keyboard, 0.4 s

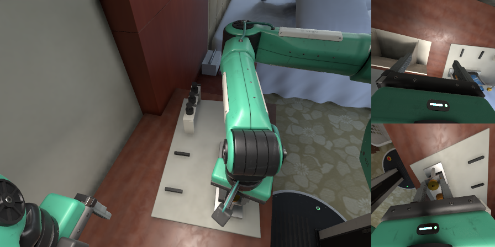R 85 470 147, 0 100 0, -92 0 40, 37. L -191 353 24, 0 100 0, 26 0 97, 110. Camera 1414, -6 78 63, 100 7 0

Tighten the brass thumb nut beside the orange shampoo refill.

R> x37
